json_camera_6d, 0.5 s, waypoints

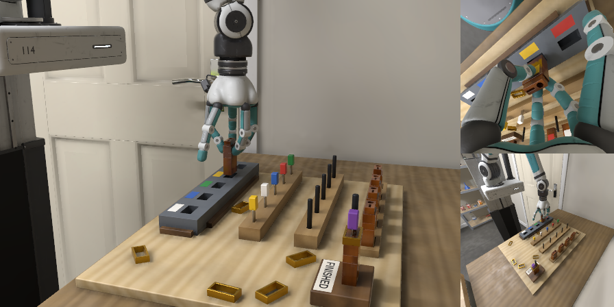R 3 -13 1008, -1 97 24, 94 9 -32, 14, tips 0 -17 146, 89 -29 145, 8 12 146, -8 12 146, -89 -29 145. Base. Camera 343, -1 -97 -25
{"arm": {"position": [0.003, -0.013, 1.008], "rotation": [0.329, -0.224, 0.917, 0.944, 0.091, -0.316], "gripper": 0.014, "thumb": [0.000, -0.017, 0.146], "index": [0.089, -0.029, 0.145], "middle": [0.008, 0.012, 0.146], "ring": [-0.008, 0.012, 0.146], "little": [-0.089, -0.029, 0.145]}, "base": [0.000, 0.000, 0.000]}

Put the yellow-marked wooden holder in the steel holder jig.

{"arm": {"position": [0.003, -0.005, 1.010], "rotation": [0.329, -0.221, 0.918, 0.944, 0.090, -0.317], "gripper": 0.001, "thumb": [0.000, -0.004, 0.139], "index": [0.090, -0.029, 0.145], "middle": [0.007, 0.001, 0.141], "ring": [-0.007, 0.002, 0.141], "little": [-0.090, -0.029, 0.145]}, "base": [0.000, 0.000, 0.000]}
